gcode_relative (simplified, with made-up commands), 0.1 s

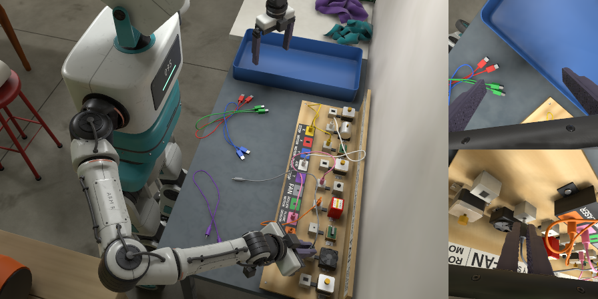R 602 -228 64, 55 44 -71, -63 78 0, 11. L 360 419 177, 0 0 -100, 65 76 0, 128. Base. Camera 484 -726 1124, -15 58 -80, 97 26 1

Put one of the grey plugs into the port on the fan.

T1 G91 G1 X-0.9 Y0.0 Z-3.9 A-0.1 B0.0 C0.1 S0.0
